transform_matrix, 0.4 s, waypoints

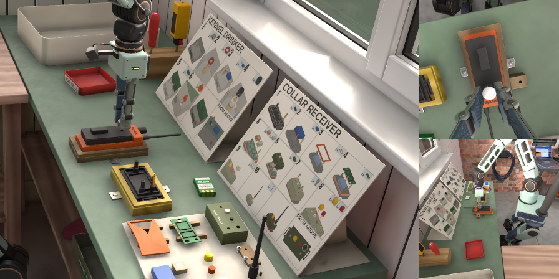R 409 147 909, 0 0 -100, -41 91 0, 23. Base. Camera 415 -1330 1697, 12 87 -49, 99 -7 13
matrix: -0.914 -0.406 0.002 0.409 -0.406 0.914 0.002 0.147 -0.003 0.001 -1.000 0.909; gripper: 0.023
base: 0.000 0.000 0.000

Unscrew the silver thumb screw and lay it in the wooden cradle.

matrix: -0.915 -0.404 0.003 0.409 -0.404 0.915 0.002 0.147 -0.003 0.000 -1.000 0.930; gripper: 0.013
